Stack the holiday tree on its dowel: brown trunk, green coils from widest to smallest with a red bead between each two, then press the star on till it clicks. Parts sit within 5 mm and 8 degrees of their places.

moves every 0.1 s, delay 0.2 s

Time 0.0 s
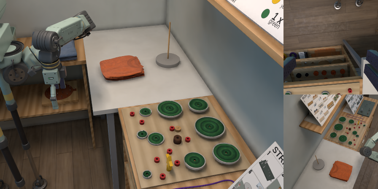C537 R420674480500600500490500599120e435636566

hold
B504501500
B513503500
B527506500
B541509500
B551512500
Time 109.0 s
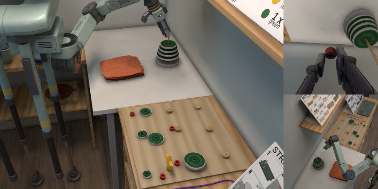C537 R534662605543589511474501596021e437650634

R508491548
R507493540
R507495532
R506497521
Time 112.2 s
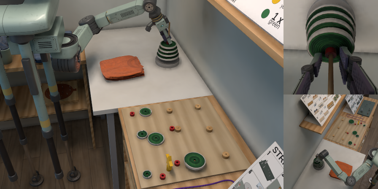C537 R539691638544589512474500596034e429670639

R479489495
R476487491500500501540e483500502
R479489479500500501540
R487493467499500501540
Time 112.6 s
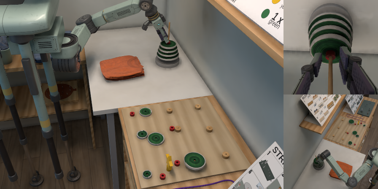C537 R535688636544589512474500596034e425670639

R494496455500500500540
R499498447500500500540
R503500442500500501540
R504501442499500501535
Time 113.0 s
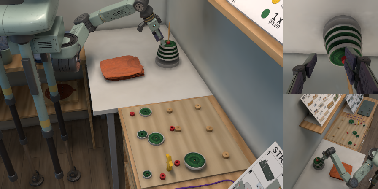C537 R528684621544589513473500596059e423668639

R505502443
R505502444e532491492
R506502442e537490489
R506502443e538490487
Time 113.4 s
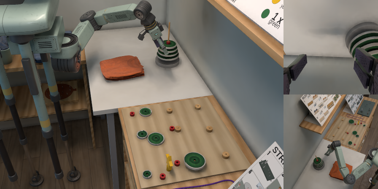C537 R530685597544589512473500596094e432663638

R507503442
R507504443
R507504444
R507504443499499500500
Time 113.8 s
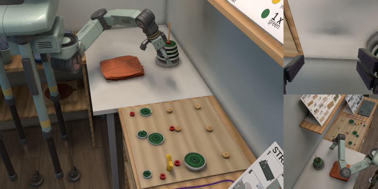C537 R532686573543589513473500596098e448659632

R507505443
R508505443e543491466
R508505444e541493464
R507505444e538492461
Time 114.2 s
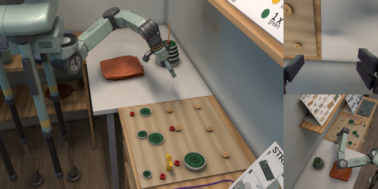C537 R535688549543589513471500596098e465652621

R507506443500500500500e537493457
R508507443e535495454
R509507444e531497454
R508507443499500500500
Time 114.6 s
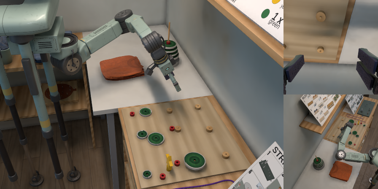C537 R538690528543589513471500596098e482649604

R508508444
R508508445
R508509444
R508510444
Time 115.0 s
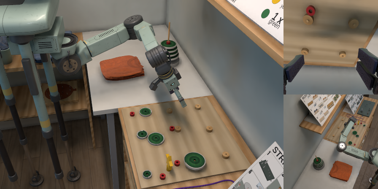C537 R542694502542590513471500596098e494648584

R509511445499500500500e513508448
R509512444e511512445
R509513445
R509514446
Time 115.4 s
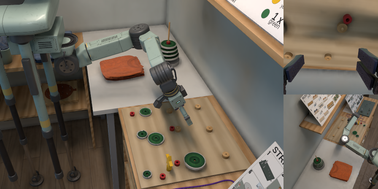C537 R545698478541590513470500595098e501649562

R509517446
R509518448
R508519455
R506517465
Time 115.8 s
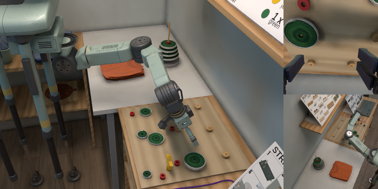C537 R549704456541590513470499595098e502653538

R505514475
R504511483
R502506492
hold
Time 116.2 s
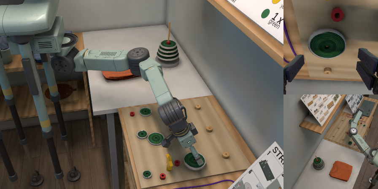C537 R551711442542590513470500595098e499658521

hold
R501500501
R501502500
R501508500
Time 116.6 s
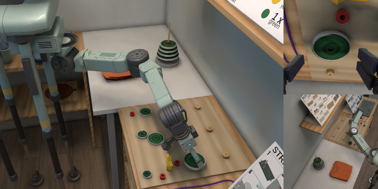C537 R551711441542590513470500596098e498659519

R500514501
R500517501
R500514500
R500510500
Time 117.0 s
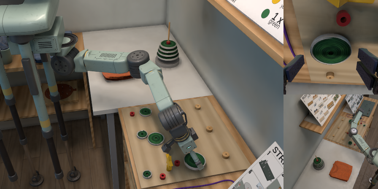C537 R551715441542590513470500596098e499660519

R500506500
R500503500
hold
R500500499500500500474
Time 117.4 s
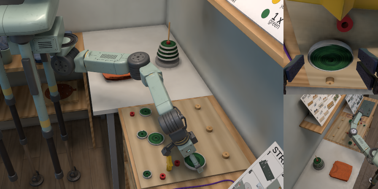C537 R551719441542590513471500596098e499663520

R500500500
hold
hold
hold
hold
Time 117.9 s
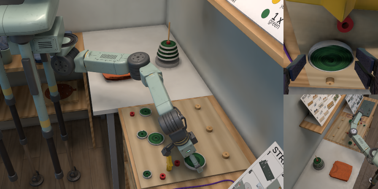C537 R551719441542590513470500596092e499663520

hold
hold
hold
hold
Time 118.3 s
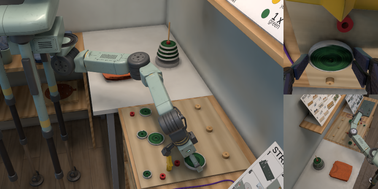C537 R551719441542590513470500596083e499663520

R500494500
R499487500
R499477505
R498472513
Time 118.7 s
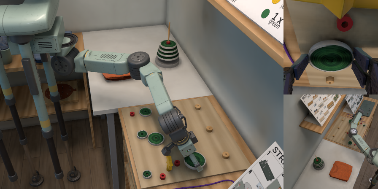C537 R551718441542590513471500596083e499662520

R497468526
R496467537e506482539
R495469545e506485545
R494473548
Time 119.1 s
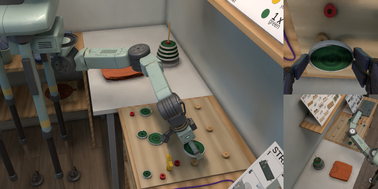C537 R550706448543590512471501596083e500656526

R494476551
R494478551
R494480551
R494480552501500501500
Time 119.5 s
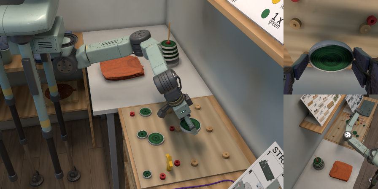C537 R548695468543590512471501596083e502650546

R494482552e490492547
R494482553e488495548
R494484552e485496547
R494484554e482496547
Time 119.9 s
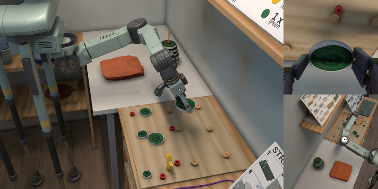C537 R545687487543590512471501596083e498645567

R494484554e480499546
R494485555e477499545
R495486554501501501500
R495486554
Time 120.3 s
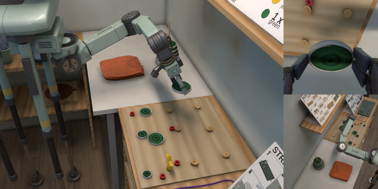C537 R543680509542590512471501596083e491643586

R495486554500500500500
R494487554
R495487554
R495488554e465500532
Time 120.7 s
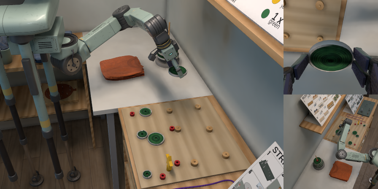C537 R540674534543590512472501596083e480644604

R495489554501501501500e461494529
R495488553
R496488554
R496489554
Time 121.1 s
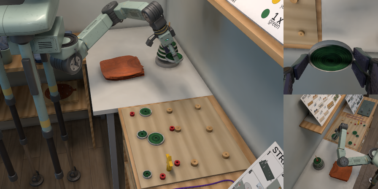C537 R538669557542590512473500596083e465644618

R496490555
R496490553
R497491554
R498491554500500500500e472501511
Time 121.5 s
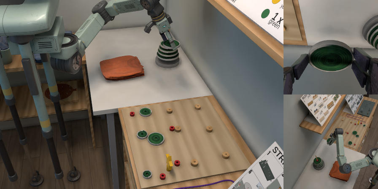C537 R536664580542590512473500596083e451646627

R498491555e470496509
R498491555e474497507
R499493555
R500494554
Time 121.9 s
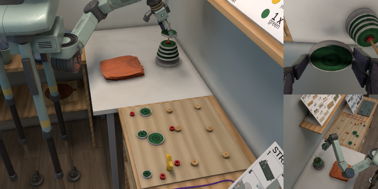C537 R535660603542590511474500596083e440647632

R501495552
R503497548
R505499540
R506501531
